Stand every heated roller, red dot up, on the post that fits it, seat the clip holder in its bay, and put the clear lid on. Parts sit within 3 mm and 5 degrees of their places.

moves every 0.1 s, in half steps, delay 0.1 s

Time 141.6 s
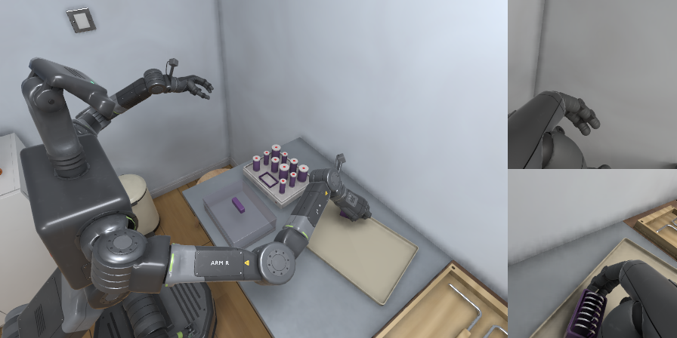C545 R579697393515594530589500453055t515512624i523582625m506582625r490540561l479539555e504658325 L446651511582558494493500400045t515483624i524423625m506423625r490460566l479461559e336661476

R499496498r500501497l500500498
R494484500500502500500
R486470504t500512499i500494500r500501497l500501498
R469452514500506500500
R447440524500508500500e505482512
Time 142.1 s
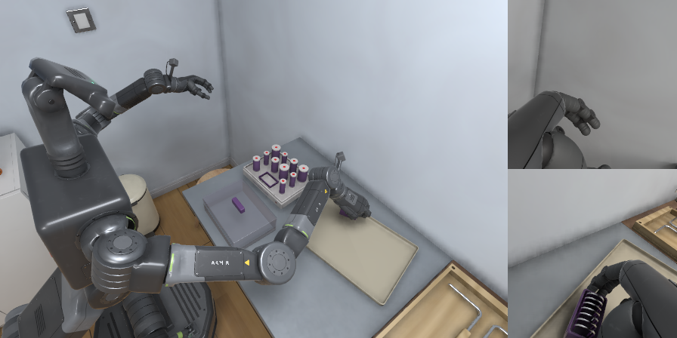C545 R578694394516594530588500453055t515512624i523582625m506582625r490541558l479540553e504658325 L446651511582558494493500400045t515483624i524423625m506423625r490460566l479461559e336661476

R423430536498512499500r500501499l500501499e504480524
R406428544498516499500e500480537
R396432551499518502500e493482552
R396438551499518502500
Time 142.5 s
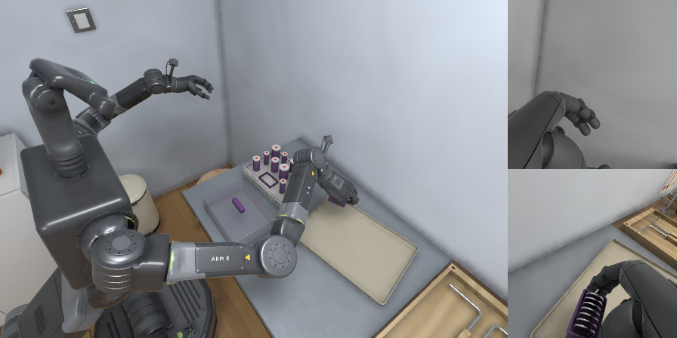C545 R564682400519594528584500446055t515512624i524582625m506582625r490542556l478541551e504654329 L446651511582558494493500400045t515483624i524423625m506423625r490460566l479461559e336661476

R404450545498516501500
R416460538498514499500
R423468538500512500500e496458543
R415470542499512502500e507404535
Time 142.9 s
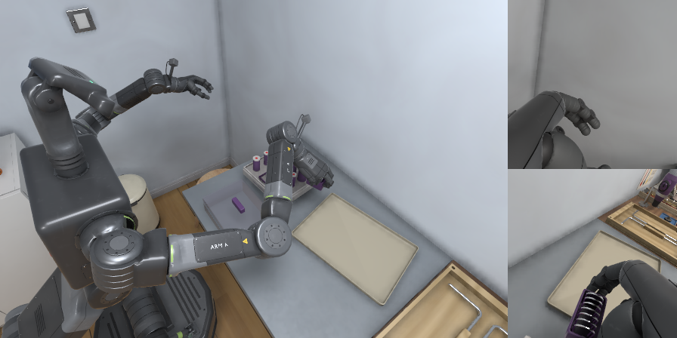C545 R546671410522594525577499437055t515512624i524582625m506582625r490542556l478541551e502652340 L446651511582557494493500400045t515483624i524423625m506423625r490460566l479461559e336661476

R407468542499516502500e501370540
R398476544499518502500e483378558
R388486551499520502500e464400575
R394510549498518501500e455430579
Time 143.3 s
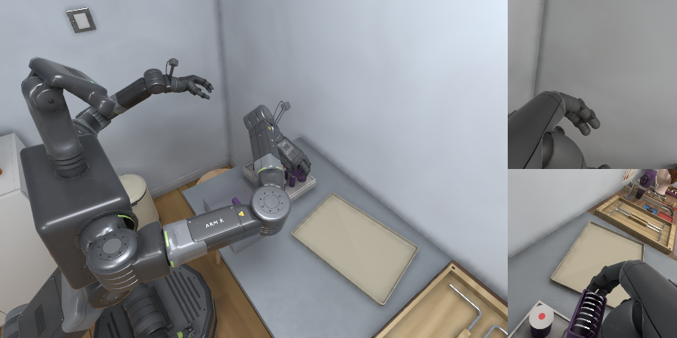C545 R528666419524594523571499429055t515512624i524582625m506582625r490542556l478541551e502631348 L446651511582557494493500400045t515483624i524423625m506423625r490460566l479461559e336661476

R411528543498516501500e453460570
R440552527499512502500e465486550
R463568512e478504533
R482568503e488516519
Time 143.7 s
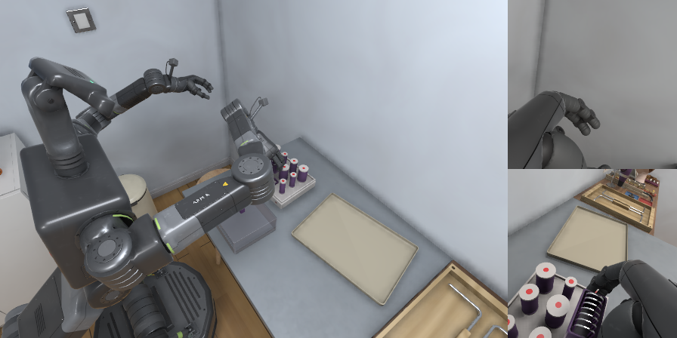C545 R510672428527594519562498422055t515512624i524582625m506582625r490542556l478541551e493622361 L446651511582557494493500400045t515483624i524423625m506423625r490460566l479461559e336661476

R494552500
R498528499
R499512498
hold
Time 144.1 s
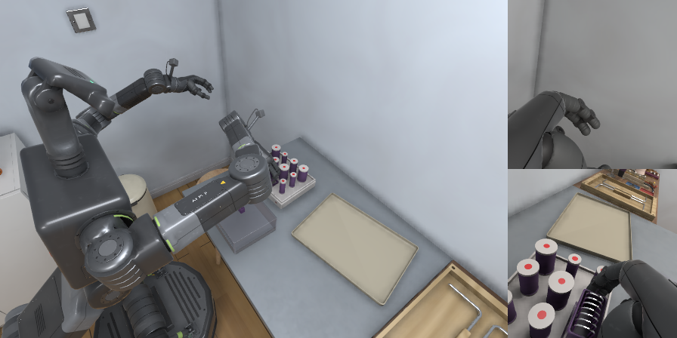C545 R508683428526595519562499421055t515512624i524582625m506582625r490542556l478541551e492625363 L446651511582558494493500400045t515483624i524423625m506423625r490460566l479461559e336661476

Rt502512499r499501500
hold
hold
hold
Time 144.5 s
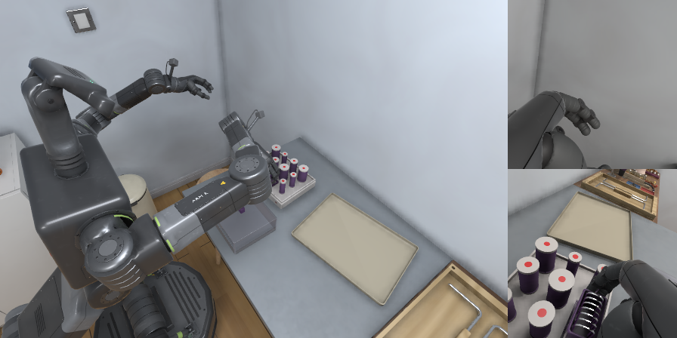C545 R508683428526595519562499422055t516512624i524582625m506582625r490543556l478542551e492626363 L446651511582557494493500400045t515483624i524423625m506423625r490460566l479461559e336661476

R501496496
hold
hold
hold
R499498496502502499500
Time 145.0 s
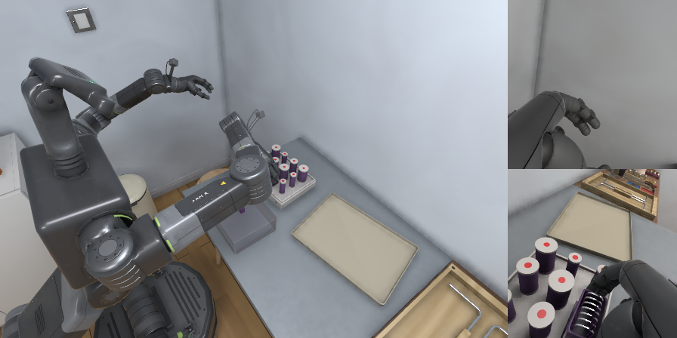C545 R508683428526595519562499422055t516512624i524582625m506582625r490543556l478542551e492626363 L446651511582558494493500400045t515483624i524423625m506423625r490460566l479461559e336661476

R499502496507500498500t500512499
R498504493514500496500
R496506493518500495500
R496506491516500494500
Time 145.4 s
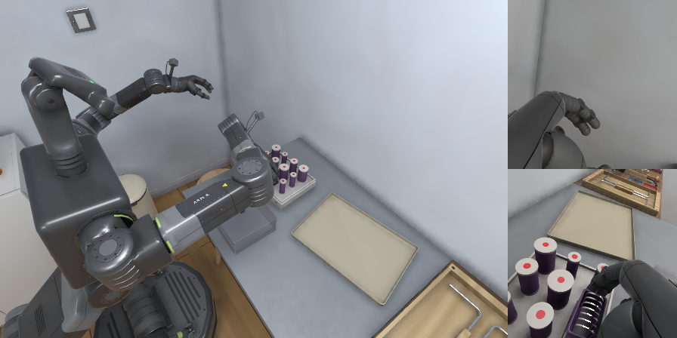C545 R508684428528593525562502421055t516512624i524582625m506582625r490543556l478542551e493626362 L446651511582557494493500400045t515483624i524423625m506423625r490460566l479461559e336661476

R498506493509500496500
R499506498
R499506498
R499506498
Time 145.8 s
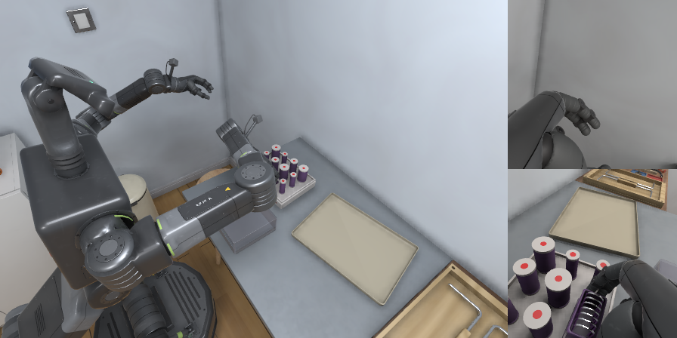C545 R507685428530590530562506422055t516512624i524582625m506582625r490543556l478542551e495627359 L446651511582557494493500400045t515483624i524423625m506423625r490460566l479461559e336661476

R498504491
R499500489
R500500494493500502500
R502500501486500504500
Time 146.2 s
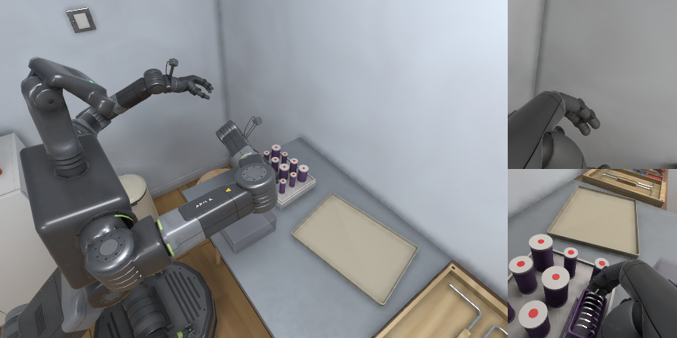C545 R507687427530591530562506422055t516511624i524582625m506582625r490543556l478542551e496628358 L446651511582558494493500400045t515483624i524423625m506423625r490460566l479461559e336661476

R503502505481500507500
R503504505483500508500
R501504502
R500506500
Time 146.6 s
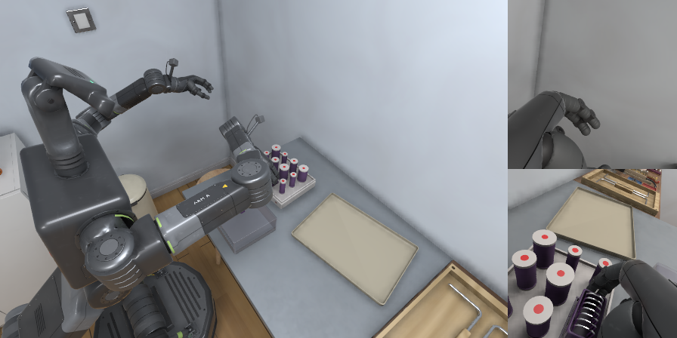C545 R508688428526595519562499421055t516511624i524582625m506582625r490543556l478542551e493628362 L446651511582558494493500400045t515483624i524423625m506423625r490460566l479461559e336661476

R500506500
R500506500500500500500t499512499
hold
R499502498
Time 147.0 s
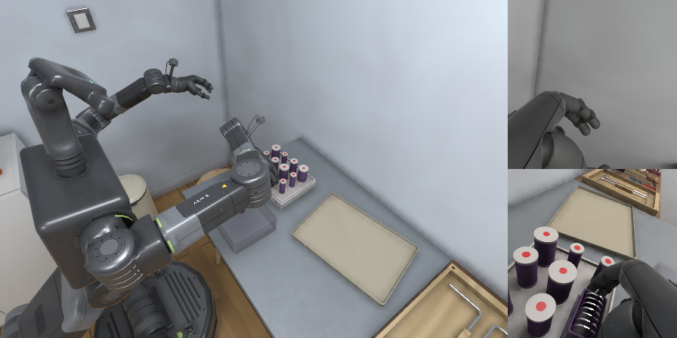C545 R508689428525595519562499421055t516511624i524582625m506582625r490543556l478542551e492629363 L446651511582557494493500400045t515483624i524423625m506423625r490460566l479461559e336661476

hold
hold
R501498498
hold
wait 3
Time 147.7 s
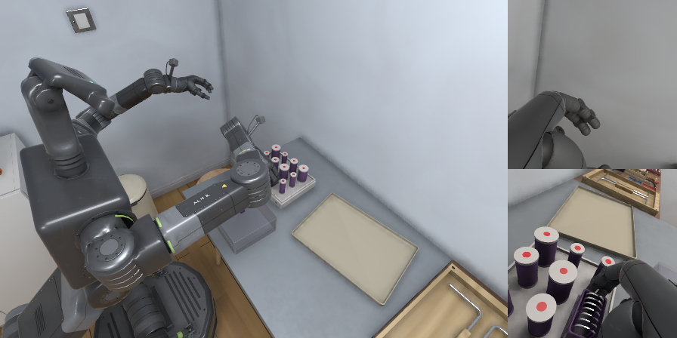C545 R508689428525595519562499421055t515511624i524582625m506582625r490543556l478542551e492629363 L446651511582557494493500400045t515483624i524423625m506423625r490460566l479461559e336661476

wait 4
Rt500508500i500496500m500496500
Rt500502500i500499500m500499500
Rt500499500i500501500m500501500
Rt500499500i500502500m500501500
Rt500498500i500502500m500502500
Rt500498500i500503500m500503500
Rt500495500i500505500m500505500r500499502l500499501
Rr500500504l501498503
Rr500498506l501498505
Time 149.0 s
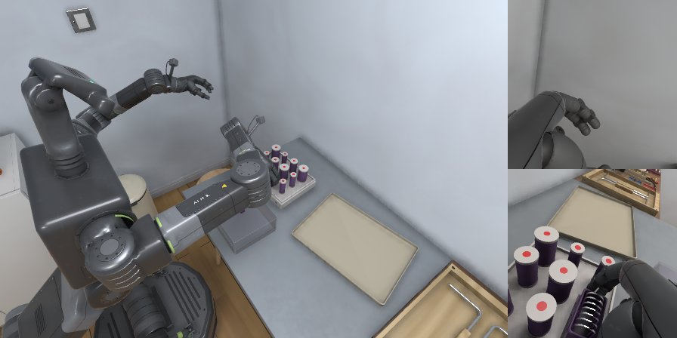C545 R508689428525595519562499421063t515508624i524586626m506586626r490543557l478541551e492629364 L446651511582557494493500400045t515483624i524423625m506423625r490460566l479461559e336661476

Rr500499503l501499503
Rr500500502l500500502
Rr500500502l500500502
hold
Rr500500502
Rr500500502l501500502
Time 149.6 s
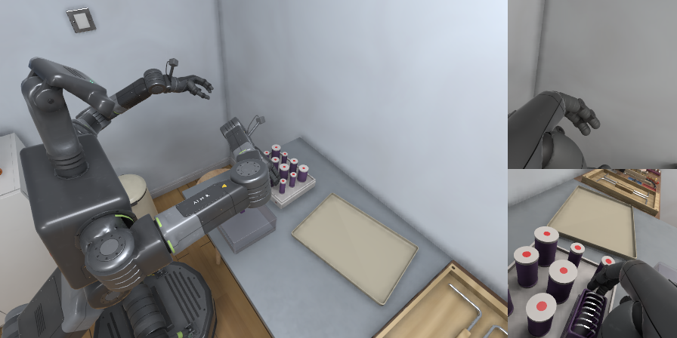C545 R508689428525595519562499421069t515505624i524589626m506589626r490541563l478539557e492629364 L446651511582557494493500400045t515483624i524423625m506423625r490460566l479461559e336661476

R499496498 Lt500498500i500501500m500501500
R499490498 L501496488t500495500i500505500m500505500
R499480498r500499501l500500501 L505492476501504502500
R499464496 L513494454503510505500t500495500i500505500m500505500
R502448492 L522498431502514507500t500499500i500501500m500501500
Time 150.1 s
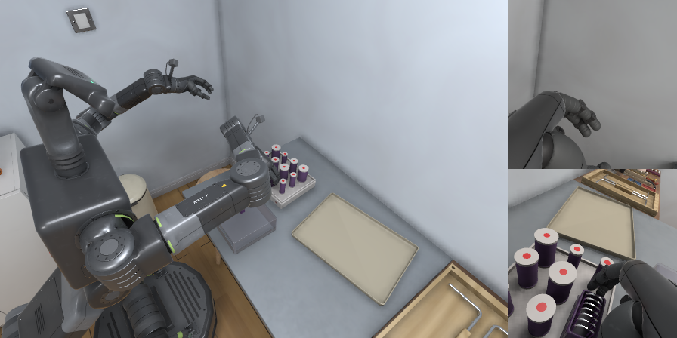C545 R508687428525595519562499421069t515505624i524589626m506589626r490541565l479539559e492629363 L447651509581558494492501400038t515480625i524427625m506427625r490460566l479461559e336661477

R512438479502498499500 L529506406504520509500t501496499i499502499m500502499r500500499
R526438460505494497500 L534508389505524510500t500497500i500502500m500502500r500501500
R543440435508490494500e541452422 L537512379507526510500t500497500i500502500r500500499
R555442416510488493500e541434399 L537514377507526510500t500494499i500503500m500503500r500500498l500500498
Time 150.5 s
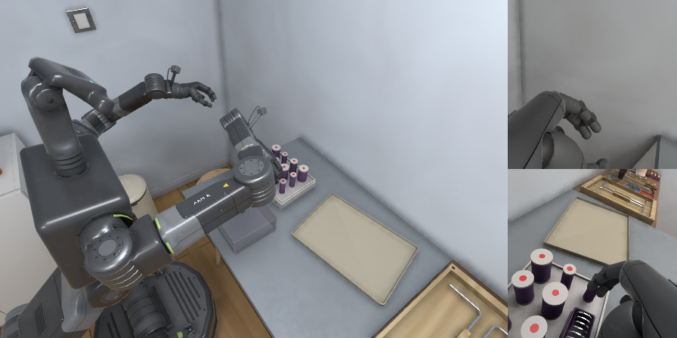C545 R510677425526594521563500422069t515505624i524589626m506589626r490541566l478539559e496623358 L452652492577563486480502402031t515476624i523430625m506430625r490460566l479461559e341663477

R562444406510488493500e540442382 L537516377507526512500t500501500i500499500m501500500r500499500l501500500
R565446402512486495500e535458371 L535518377507528512500t500501500i500500501r500500501l500500501
R566454400510486495500e529476363 L537520377507528512500i500499500m500499500
R568456399512486493500 L537518377505528512500i500501500
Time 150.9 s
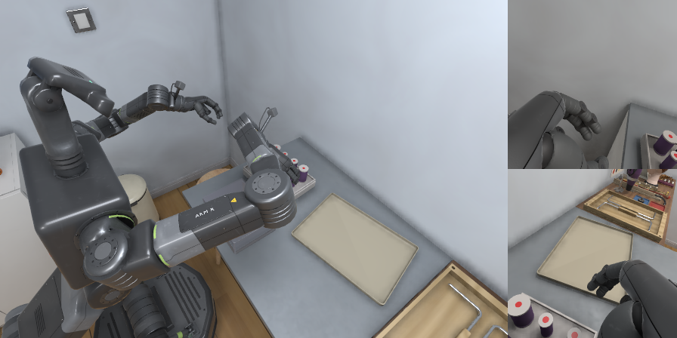C545 R522666408528591530570502428069t515505624i524589626m506589626r490541566l478539559e504612335 L459656468568569476462505408029t515474624i524430625m507431625r490460565l479461559e353667477

R567460398513486491500 L537518377505526512500
R568460399513486491500 L537520377507526510500e594514483
R568464399510486493500 L537520379507526510500e595510479
R568466399512486493500 L537522379505526512500e598510472
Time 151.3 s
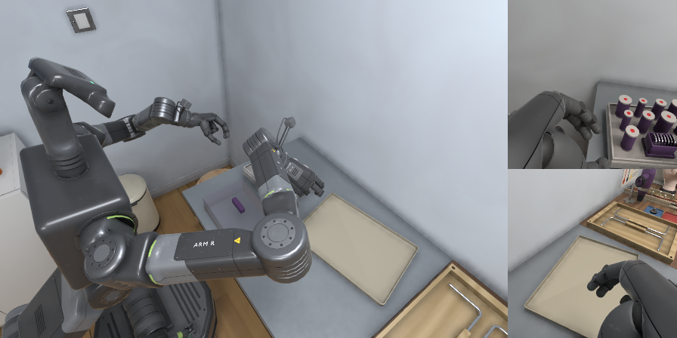C545 R536658388529587541577504436069t515505624i524589626m506589626r490541566l478539559e506611307 L466661443557576468446505416029t515475624i524431625m506431625r490460566l478461560e371671475

R562472407512488493500 L537522379505526512500e600510462
R552476419510490493500 L537524377507526512500e600508456
R538486438506492493500 L535526379507526510500e595506450
R526494460505494495500 L534526381505526510500e588502446
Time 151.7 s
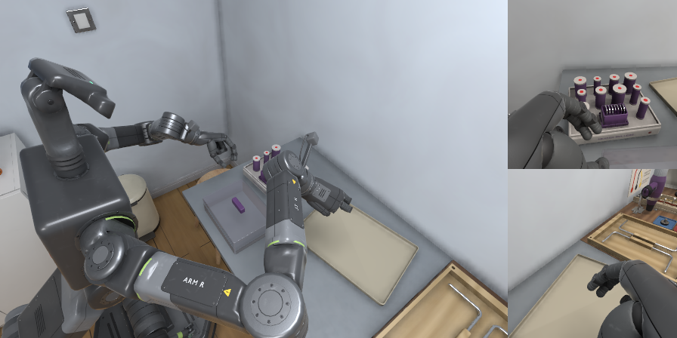C545 R549652370529582550582505444069t515505624i524589626m506589626r490541566l478539559e501616283 L473666419544581462431503427029t515475624i524431625m506431625r490460566l478461560e391673468

R514498481 L531524392505524510500
R504498493 L526522408504522507500
L517520432502516507500e544492469
L511516453501510504500e530478490
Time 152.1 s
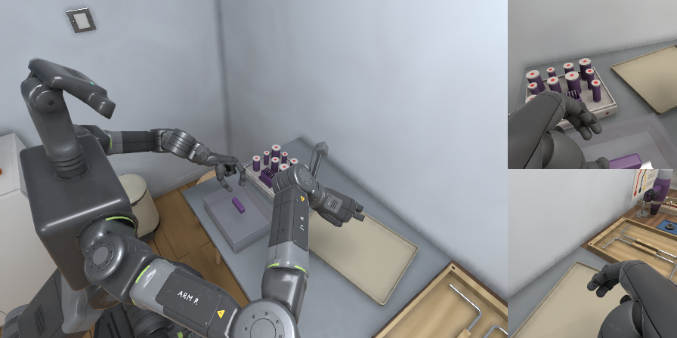C545 R553652364529580553584505446069t515505624i524589626m506589626r490541566l478539559e498618277 L479671397532586459420501440029t515475624i524431625m506431625r490460566l478461560e407673457

L505508476e516476502
L500502492500502500500e506488502
hold
hold
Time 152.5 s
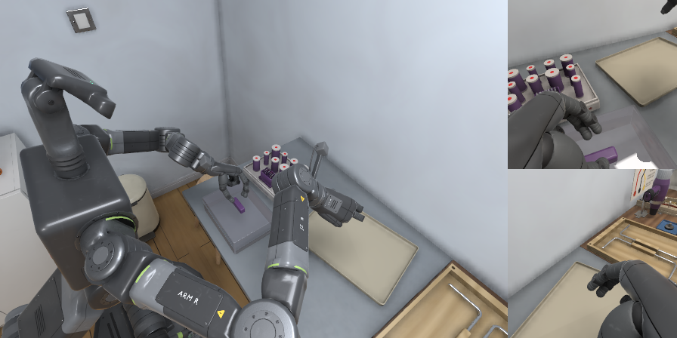C545 R553651364529580552584505446069t515505624i524589626m506589626r490541566l478539559e498618277 L481674390528587458417500444029t515475624i524431625m506431625r490460566l478461560e411670456

hold
hold
R495496503
hold
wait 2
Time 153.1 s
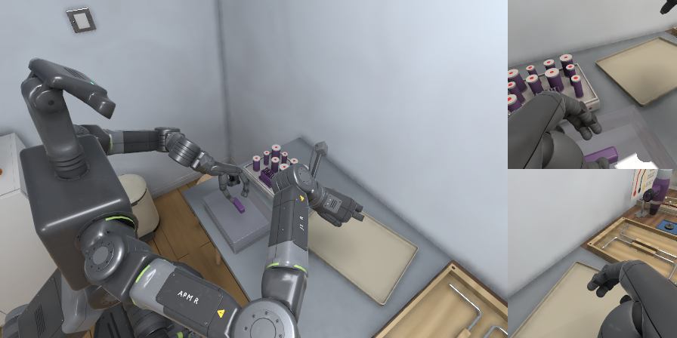C545 R553651365529580552584505446069t515505624i524589626m506589626r490541566l478539559e499618277 L481674390528587458417500444029t515475624i524431625m506431625r490460566l478461560e411670456

L496508501
L496518501501502498500
L496532501
L496536501t500498500i500503500m500502500
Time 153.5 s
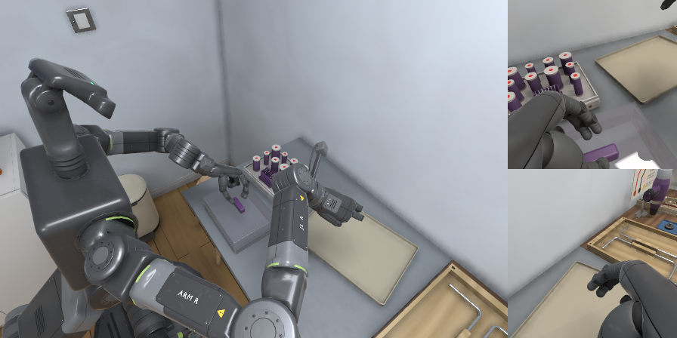C545 R553651365529580552584505446069t515505624i524589626m506589626r490541566l478539559e499618277 L481677390528586458417500444029t515475624i524431625m506431625r490460566l478461560e410671457

L496534501t500497500i500501500m500501500l501500499
L498526501t501491498i499504499m500504499r500500498l501500498
L498514501t500499500i500501500m501500500r500500501l501500500
Lt500494499i500504499m500503499r500500499l500500499
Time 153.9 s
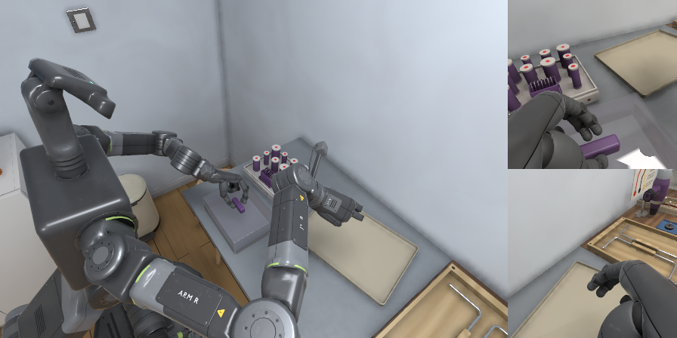C545 R553651365529580552584505446069t515505624i524589626m506589626r490541566l478539559e499618277 L481683390528586458417500445021t515470623i523434625m506433625r490460565l479461559e406675457

Lt501490497i500506498m500505498r500500497l500500498
Lr500500497l501500497
Lt501487496i499507498m500506498r500500497
Lt501487496i499508498m500506499r500500497l501499498
Ll500500498
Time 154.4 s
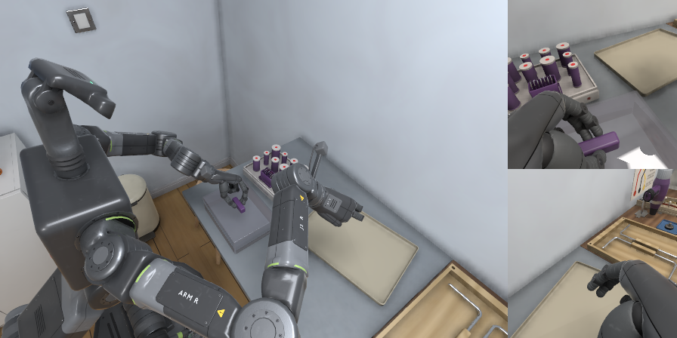C545 R553651365529580552584505446069t515505624i524589626m506589626r490541566l478539559e499618277 L481684390528586458417500445014t515466623i524437624m506437623r490460563l479461557e405675457

Lt501486495i499509498m499506498r500500497l500500498
Lm499507498r500499497l500500498
Ll500499498
Lr500499498l500499498
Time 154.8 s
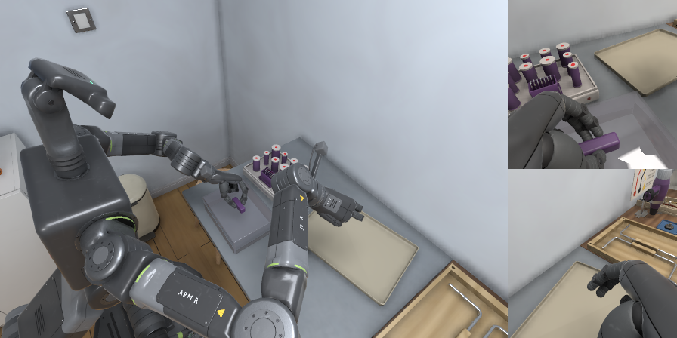C545 R553651365529580552584505446069t515505624i524589626m506589626r490541566l478539559e499618277 L481684390528586458417500445013t515466623i524438625m506438624r490460559l479461554e406675457

L498490499
L498476499t502485495r500499498l500499499
L501450504
L505422510e534454506
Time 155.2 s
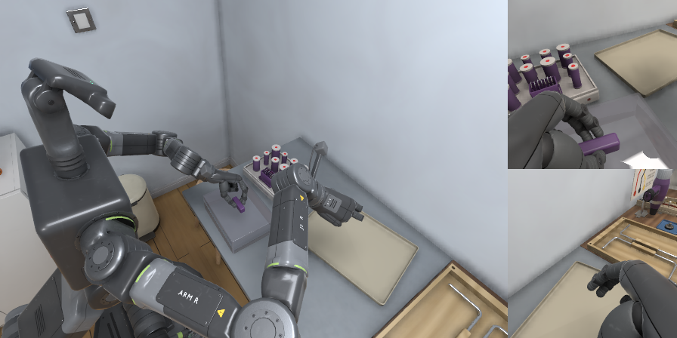C545 R553652365529580552584505446069t515505624i524589626m506589626r490541566l478539559e499618277 L481682390528586458417500445013t515466623i524438625m506438624r490459557l479460552e406675456

L518402526500498500500t502484495i498510497m500508497r499499499l500499499e538438511
L534394547e534430514
L553404569500496500500e520436516
L565422587500494500500
